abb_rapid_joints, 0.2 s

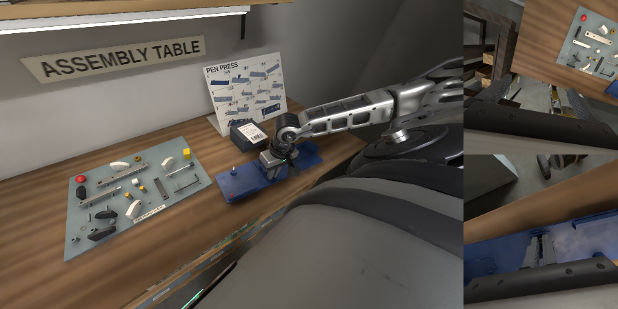R joints 34 92 -66 130 -111 65 -122, 262 -358 887, 0 -1 -100, 24 97 -1, 8. L joints -26 134 36 81 128 -97 17, 437 363 1250, 0 0 -100, 0 -100 0, 110. Torso joints 474. Base. Head -38 48. Camera 102 -49 1345, 53 -41 -74, -62 -79 0
T_ROB_R: MoveAbsJ [33.6,91.7,-66.0,130.1,-111.3,65.1,-122.4], vmax, fine, tool0;
T_ROB_R: g_MoveTo 8.4;
T_ROB_L: MoveAbsJ [-26.5,133.6,36.3,80.8,127.6,-97.0,16.8], vmax, fine, tool0;
T_ROB_L: g_MoveTo 110.0;
Set_torso [474.0];
Set_base [0.0,0.0,0.0];
Set_head [-38.1,48.0];

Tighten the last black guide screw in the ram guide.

T_ROB_R: MoveAbsJ [33.1,91.7,-65.5,130.2,-111.2,65.2,-94.9], vmax, fine, tool0;
T_ROB_R: g_MoveTo 0.5;
T_ROB_L: MoveAbsJ [-26.4,133.5,36.2,80.8,127.6,-97.0,16.8], vmax, fine, tool0;
Set_base [0.0,0.1,0.0];
